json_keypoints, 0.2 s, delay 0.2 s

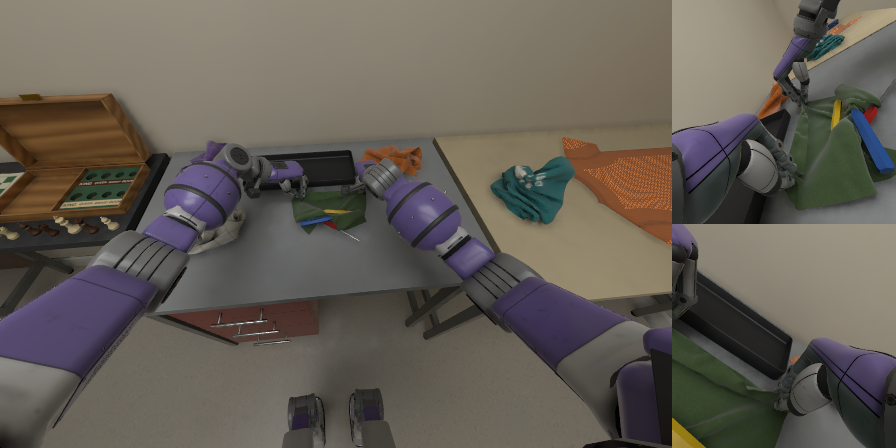R 631 -124 832, 21 0 -98, 98 0 21, 0, tips 14 39 125, 22 49 125, 4 50 125, -13 47 122. L 626 63 832, 10 -19 -98, -46 86 -21, 0, tips 15 -39 125, 25 -49 125, 8 -50 125, -10 -43 56. Base. Head -5 55. Camera 142 -6 1342, 57 -5 -82, -9 -100 0
{"right": {"points": [606.0, -124.4, 949.0, 621.3, -124.1, 829.5, 640.9, -124.1, 833.7], "thumb": [14.3, 39.3, 125.4], "index": [21.6, 49.2, 125.3], "middle": [4.4, 50.0, 125.2], "ring": [-12.9, 46.8, 122.1]}, "left": {"points": [614.7, 85.3, 948.9, 621.6, 71.5, 829.5, 630.8, 54.2, 833.7], "thumb": [15.1, -38.6, 124.5], "index": [25.2, -48.9, 125.2], "middle": [7.8, -50.5, 125.3], "ring": [-9.9, -42.8, 55.7]}, "base": [0.0, 0.0, 0.000], "head": [-0.086, 0.958]}

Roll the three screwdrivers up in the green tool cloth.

{"right": {"points": [605.9, -124.4, 949.1, 621.3, -124.1, 829.6, 640.8, -124.1, 833.8], "thumb": [18.7, 71.3, 110.6], "index": [18.9, 31.6, 117.0], "middle": [4.9, 41.7, 121.1], "ring": [-12.9, 46.7, 122.1]}, "left": {"points": [614.6, 85.4, 948.9, 616.3, 81.4, 827.1, 635.9, 44.6, 836.0], "thumb": [14.7, -26.6, 124.8], "index": [24.6, -65.8, 126.4], "middle": [6.7, -66.8, 125.5], "ring": [-9.8, -41.5, 65.3]}}
